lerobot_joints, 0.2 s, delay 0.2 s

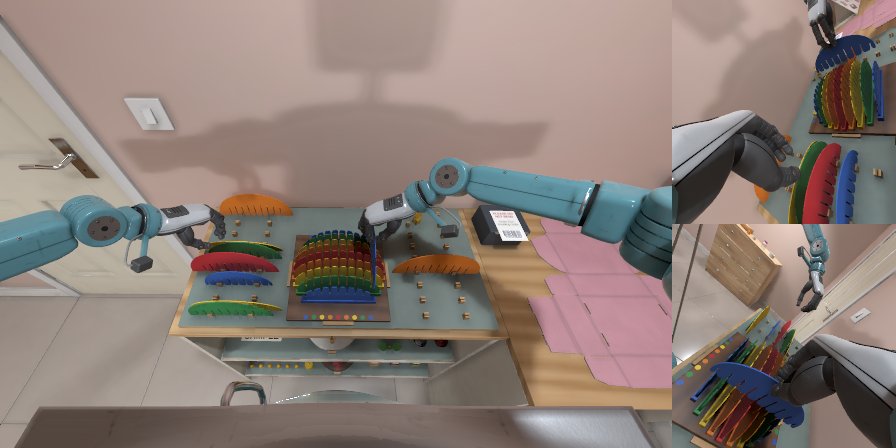R joints 71 36 -93 82 111 -42 -57, 462 -91 205, 1 9 -100, 8 99 9, 0, tips 15 40 124, 21 52 126, 3 54 125. L joints 51 69 -75 103 77 -27 -10, 454 283 215, 10 -9 -99, -75 65 -14, 19, tips 15 -29 124, 21 -64 125, 4 -64 126. Torso joints 476. Base. Head 0 52. Camera 100 0 726, 62 0 -79, 0 -100 0
{"right_j1.pos": 70.8, "right_j2.pos": 36.0, "right_j3.pos": -93.3, "right_j4.pos": 82.2, "right_j5.pos": 110.8, "right_j6.pos": -42.3, "right_j7.pos": -56.8, "right_grip.pos": 0, "right_thumb_x.pos": 14.9, "right_thumb_y.pos": 40.0, "right_thumb_z.pos": 124.2, "right_index_x.pos": 20.6, "right_index_y.pos": 51.9, "right_index_z.pos": 125.6, "right_middle_x.pos": 3.4, "right_middle_y.pos": 53.9, "right_middle_z.pos": 125.4, "left_j1.pos": 51.2, "left_j2.pos": 68.5, "left_j3.pos": -75.1, "left_j4.pos": 103.3, "left_j5.pos": 77.3, "left_j6.pos": -26.5, "left_j7.pos": -9.7, "left_grip.pos": 20, "left_thumb_x.pos": 15.4, "left_thumb_y.pos": -29.4, "left_thumb_z.pos": 124.0, "left_index_x.pos": 20.9, "left_index_y.pos": -63.8, "left_index_z.pos": 124.9, "left_middle_x.pos": 4.3, "left_middle_y.pos": -64.0, "left_middle_z.pos": 125.6, "t1.pos": 475.6, "forward.pos": 0.0, "left.pos": 0.0, "turn_left.pos": 0.0, "pan.pos": 0.0, "tilt.pos": 52.0}

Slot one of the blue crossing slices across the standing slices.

{"right_j1.pos": 69.4, "right_j2.pos": 35.5, "right_j3.pos": -93.5, "right_j4.pos": 81.4, "right_j5.pos": 109.7, "right_j6.pos": -41.1, "right_j7.pos": -57.5, "right_grip.pos": 0, "right_thumb_x.pos": 16.5, "right_thumb_y.pos": 49.1, "right_thumb_z.pos": 121.2, "right_index_x.pos": 20.1, "right_index_y.pos": 44.4, "right_index_z.pos": 122.8, "right_middle_x.pos": 4.0, "right_middle_y.pos": 51.6, "right_middle_z.pos": 123.6, "left_j1.pos": 51.2, "left_j2.pos": 68.5, "left_j3.pos": -75.1, "left_j4.pos": 103.2, "left_j5.pos": 77.3, "left_j6.pos": -26.5, "left_j7.pos": -9.7, "left_grip.pos": 20, "left_thumb_x.pos": 15.4, "left_thumb_y.pos": -29.3, "left_thumb_z.pos": 124.0, "left_index_x.pos": 20.9, "left_index_y.pos": -63.4, "left_index_z.pos": 124.9, "left_middle_x.pos": 4.3, "left_middle_y.pos": -64.1, "left_middle_z.pos": 125.5, "t1.pos": 475.6, "forward.pos": 0.0, "left.pos": 0.0, "turn_left.pos": 0.0, "pan.pos": -0.2, "tilt.pos": 52.0}
